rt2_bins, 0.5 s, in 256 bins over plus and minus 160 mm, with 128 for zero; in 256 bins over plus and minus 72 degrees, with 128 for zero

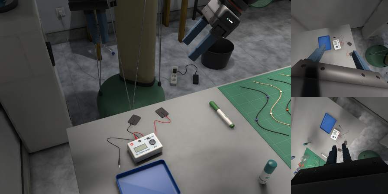R 815 295 375, 21 20 -96, -3 -98 -21, 17. L 760 517 364, 34 -53 -78, -92 -35 -16, 85. Camera 1311 597 711, -68 -25 -69, -34 94 0

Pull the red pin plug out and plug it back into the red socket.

0 135 172 139 120 123 189 215 158 102 147 115 135 161 58
